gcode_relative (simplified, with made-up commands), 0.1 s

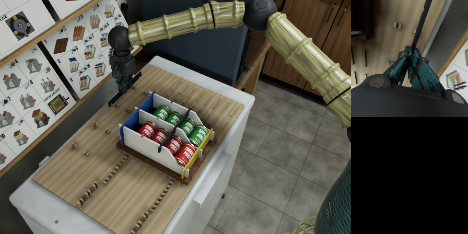R 902 -473 933, 0 -1 -100, 92 -39 0, 5. Camera 600 485 1884, 6 -66 -75, -99 -14 4

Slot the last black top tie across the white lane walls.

G91 G1 X-12.1 Y14.1 Z14.0 A0.0 B0.0 C0.0 S0.0
